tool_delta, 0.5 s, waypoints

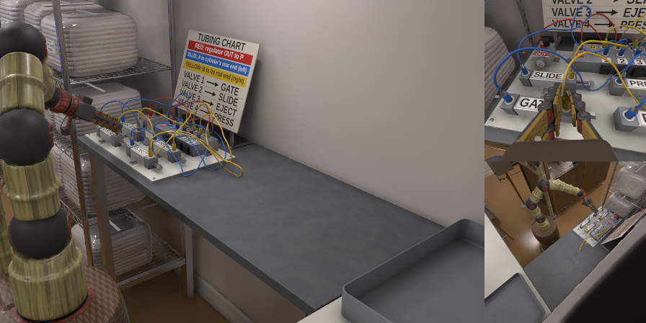R -431 550 1622, 56 55 63, 75 0 -66, 12. Camera 635, 0 39 92, 100 0 0

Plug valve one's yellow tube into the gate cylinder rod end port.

R486501500501497499495
